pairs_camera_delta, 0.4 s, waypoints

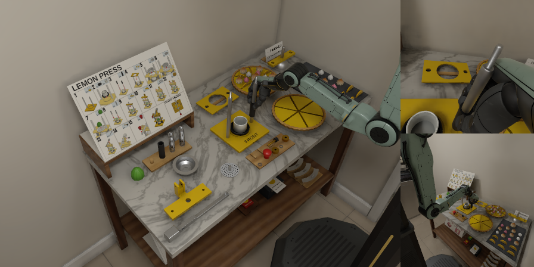R 222 -127 1518, -30 72 63, -24 -69 68, 16, tips 20 38 148, 30 73 149, 8 73 149, -14 52 67. Base. Camera 1116, -1 -70 -71

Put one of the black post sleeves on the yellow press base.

position x=+0 y=+25 z=+25 rotation rx=+0.2 ry=+0.0 rz=+0.2 grip=-15 thumb thumb_x=+0 thumb_y=+16 thumb_z=-5 index index_x=-1 index_y=-8 index_z=-2 middle middle_x=+0 middle_y=-6 middle_z=-2 ring ring_x=+0 ring_y=+0 ring_z=+0 | base forward=+0 left=+0 turn_left=+0.0
